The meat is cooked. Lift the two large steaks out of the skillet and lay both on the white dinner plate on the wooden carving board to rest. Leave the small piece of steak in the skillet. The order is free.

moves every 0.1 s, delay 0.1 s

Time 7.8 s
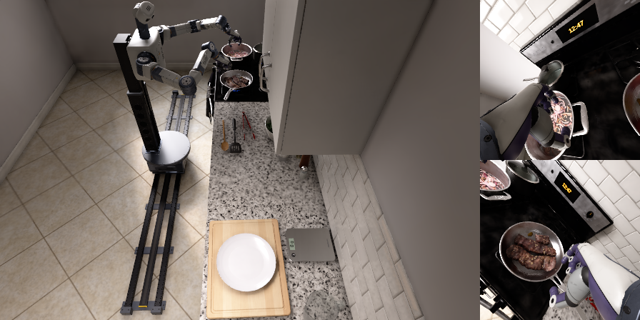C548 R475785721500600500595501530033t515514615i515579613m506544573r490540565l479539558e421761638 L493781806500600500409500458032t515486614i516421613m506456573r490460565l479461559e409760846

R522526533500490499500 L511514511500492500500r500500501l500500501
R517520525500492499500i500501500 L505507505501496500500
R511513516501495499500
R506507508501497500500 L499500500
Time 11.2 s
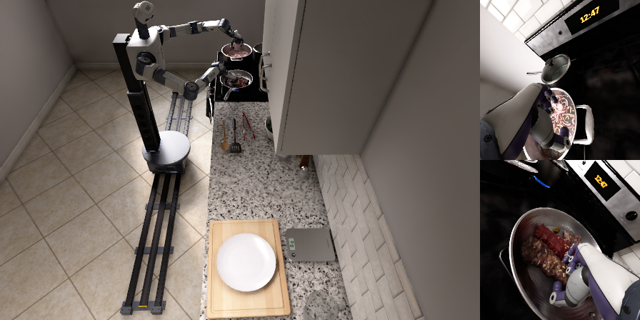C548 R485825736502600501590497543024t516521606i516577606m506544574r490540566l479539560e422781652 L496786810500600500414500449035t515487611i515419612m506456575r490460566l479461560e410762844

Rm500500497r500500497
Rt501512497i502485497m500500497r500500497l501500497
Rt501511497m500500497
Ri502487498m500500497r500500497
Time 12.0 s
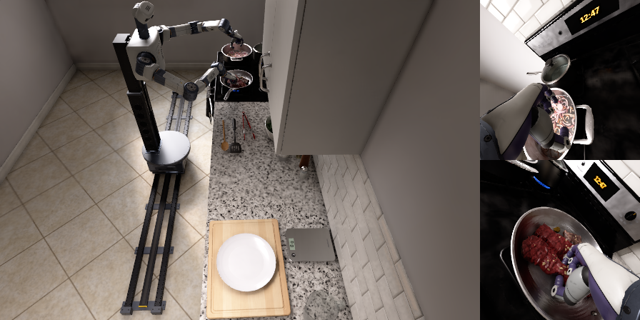C548 R485826736504600502590496543009t517533605i517569605m506544567r490540559l479539553e422782651 L496786810500600500414500449035t515487611i515419612m506456575r490460566l479461560e410762844

Ri502486496m501500497l500501499
Rt501511495i502486496m500501498r499501499l500501499
Rt501511495r499501499
Ri502486496l500501499
R499511498t501511495i502486496r500502499
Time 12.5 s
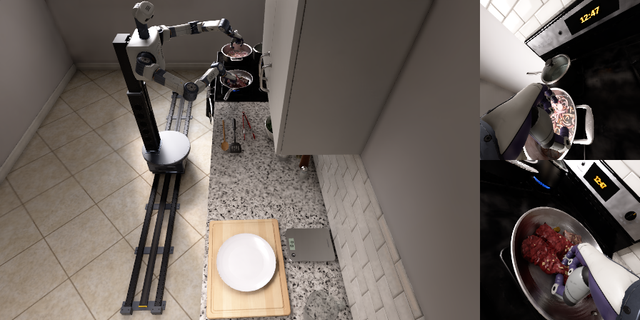C548 R485826736504600502590496543006t518535604i518566605m506545563r490542556l478541551e422782651 L496786810500600500414500449035t515487611i515419612m506456575r490460566l479461560e410762844

R499506498i502485496
R499500498t501511494
R500493499t502512494i503485495
R500488499i503484493
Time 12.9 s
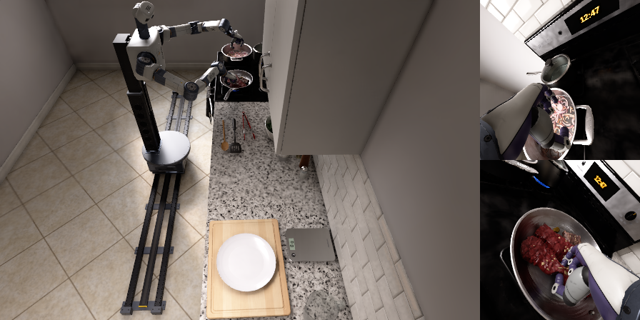C548 R485825736502600501590497543005t518535605i518565607m506545563r490543556l478541551e422781651 L497786810500600500414500449035t515487611i515419612m506456575r490460566l479461560e410762844

R499482500t501513494
R499474500t501514493i502485492
R499467500
R500459500t501514492i503485493 L500500500
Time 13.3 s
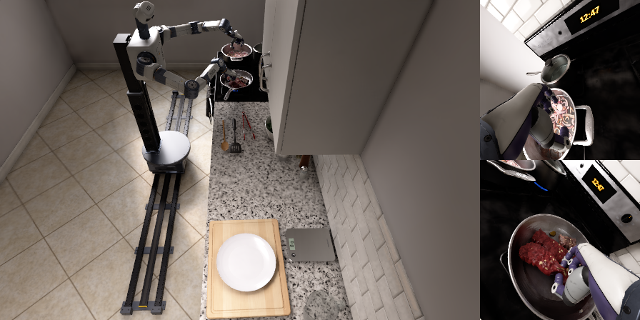C548 R484817736501600500590499543003t519536605i518562607m506545563r490543556l478541551e423777651 L497786810500600500414500449035t515487611i515419612m506456575r490460566l479461560e410762844

R501449500t501514492e506478501
R502442500i503485492e507475504
R503441499t501514493i503484491
R508447498500503500500
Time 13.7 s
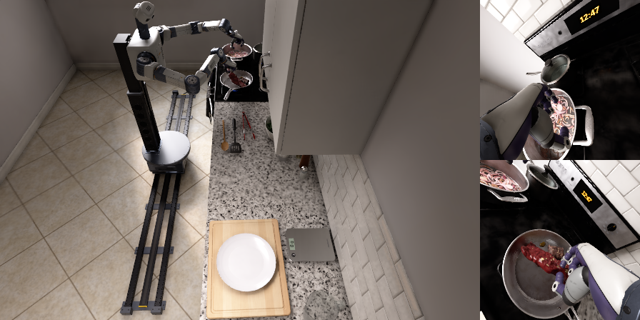C548 R485797736501600500590499543000t519538604i518562608m506545563r490543556l478541551e426769652 L497786810500600500414500449035t515487611i515419612m506456575r490460566l479461560e410762844

R515457496500508500500
R521470494500513500500t500512494i503485491
R524480493500517500500
R527485493500520500500t501511495i503486491
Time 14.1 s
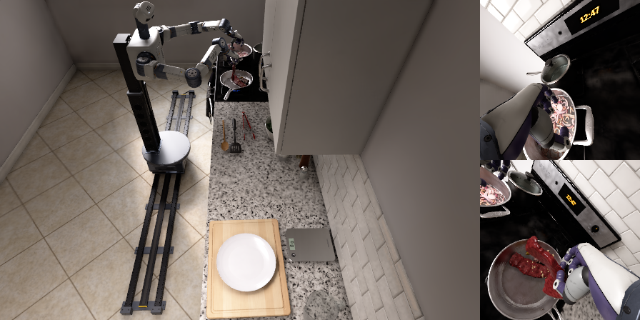C548 R491781734501600500595499532000t518542603i520559608m506545563r490543556l478541551e428758656 L497786810500600500414500449035t515487611i515419612m506456575r490460566l479461560e410762844

R530487492500521500500t502511494i501485490
R529489491499519500500t503512494
R527491492499517499500i503485490
R521494494500513499500
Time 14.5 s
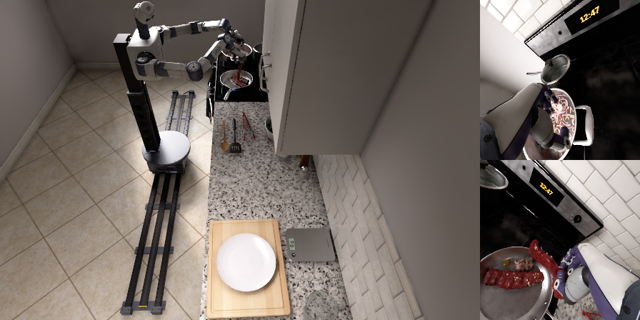C548 R503776730500600500600500505000t518543603i518558608m506545563r490543556l478541551e430752664 L497786810500600500414500449035t515487611i515419612m506456575r490460566l479461560e410762844

R514495496500509499500i503484490
R507497497500505500500t502512494
R503498499
hold
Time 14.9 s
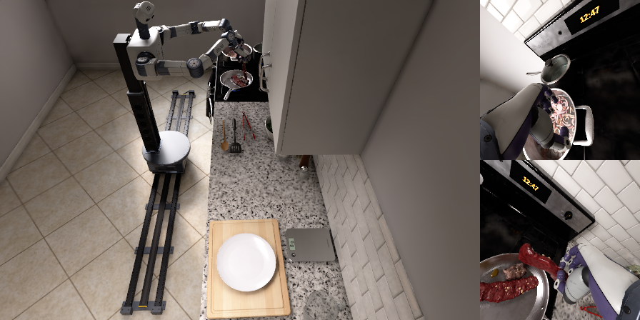C548 R508775729500600500600500493000t518543604i519558609m506545563r490543556l478541551e431749669 L497786810500600500414500449035t515487611i515419612m506456575r490460566l479461560e410762844

R500499500500500499500t502513493i503483489
hold
hold
Ri504483488
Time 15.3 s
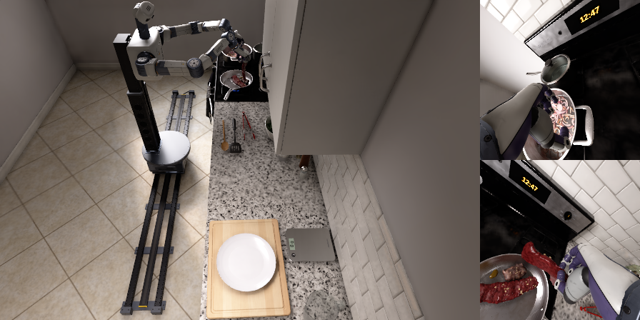C548 R508774729501600500600499493000t517543604i518558609m506545563r490543556l478541551e431749669 L497786810500600500414500449035t515487611i515419612m506456575r490460566l479461560e410762844

hold
hold
B500498500
B500490500
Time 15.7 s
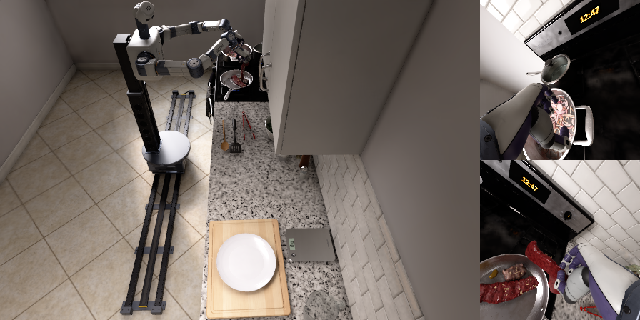C548 R508774729501600500600499493000t517543604i518558609m506545563r490543556l478541551e431749669 L497786810500600500414500449035t515487611i515419612m506456575r490460566l479461560e410762844

B500478500
B500465500
B500453500
B500445500
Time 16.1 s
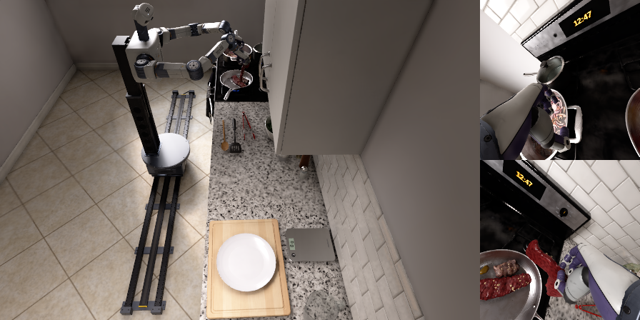C548 R508774719501600499600499493000t517543604i518558609m506545563r490543556l478541551e431749661 L497786800500600500414500449035t515487611i515419612m506456575r490460566l479461560e410762835

B500440500
B501437500
B501438500
B500441500
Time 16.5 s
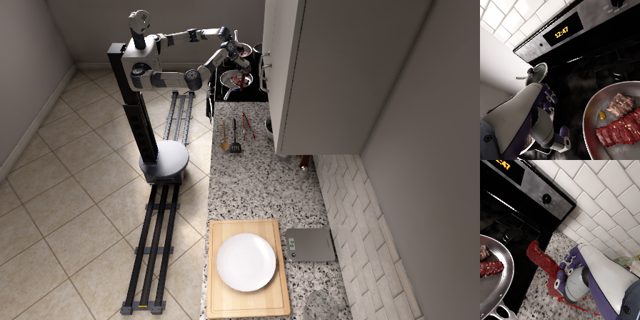C548 R509774691501600500600499493000t517543604i518558609m506545563r490543556l478541551e432749635 L498786772500600500414500449035t515487611i515419612m506456575r490460566l479461560e411762810

B500447500
B500455500
B500466500
B500479500
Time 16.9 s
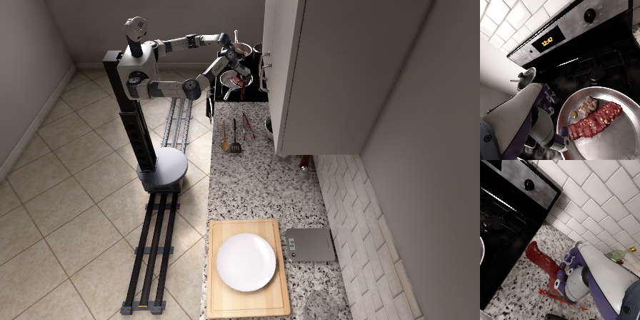C548 R509774668501600500600499493000t517543604i518558609m506545563r490543556l478541551e432749611 L498786749500600501414500449035t515487611i515419612m506456575r490460566l479461560e411762786

hold
hold
hold
hold
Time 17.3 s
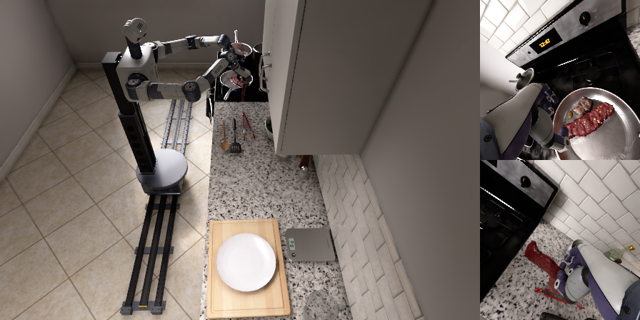C548 R510774666501600500600499493000t517543604i518558609m506545563r490543556l478541551e432749606 L498786747500600500414500449035t515487611i515419612m506456575r490460566l479461560e411762780

hold
hold
hold
hold
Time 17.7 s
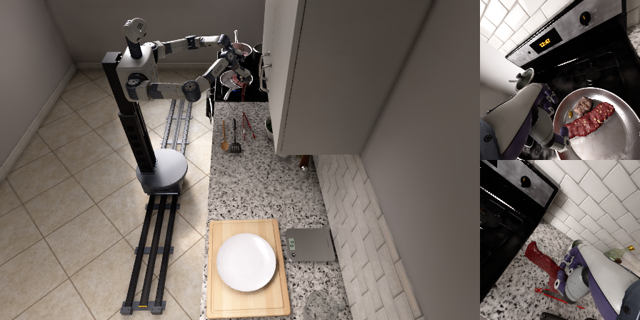C548 R510774665501600500600499493000t517543604i518558609m506545563r490543556l478541551e432749606 L498786747500600500414500449035t515487611i515419612m506456575r490460566l479461560e411762781

hold
hold
hold
hold
